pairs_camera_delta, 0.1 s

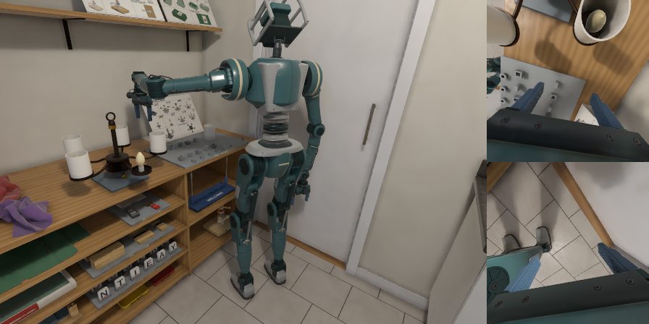R 376 264 1765, -4 91 41, 88 -16 45, 110. L -542 -243 1438, -4 91 41, -84 -25 49, 88. Base. Camera 1421, 5 -91 -41

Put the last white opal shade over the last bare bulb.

R: position x=+0 y=+0 z=+0 | L: position x=+43 y=-7 z=+47 rotation rx=-0.3 ry=+6.4 rz=+2.8 | base forward=+0 left=+0 turn_left=+0.0
